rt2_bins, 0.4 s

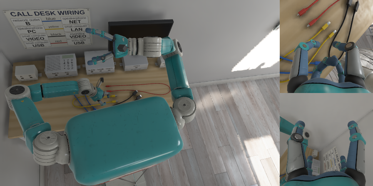R 305 52 630, 27 96 -7, 96 -27 -4, 126, tips 0 -73 123, 72 0 123, 0 72 123, -72 0 123. L 339 12 82, -3 -45 -89, -3 -89 45, 0, tips 0 30 123, 30 0 123, 0 17 79, -30 0 123. Base. Camera -153 112 1196, 38 -26 -89, -31 -94 15

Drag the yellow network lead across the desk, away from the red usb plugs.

0 128 128 128 128 128 128 0 128 128 128 128 128 128 128 128 128 128 128 128 129 129 107 125 128 128 255 128 128 128 128 128 128 128 128 128 128 128 128 128 128 128
